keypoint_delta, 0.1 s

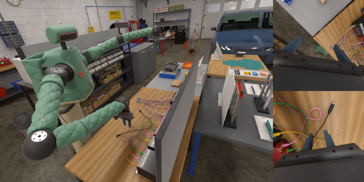R -143 717 752, 0 100 0, -86 0 52, 36. L 201 345 1536, -1 100 0, 10 0 -99, 110. Base. Camera 814, -5 49 87, 100 10 0

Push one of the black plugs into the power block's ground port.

R445511487488499484514499513 L500500500 B500500500
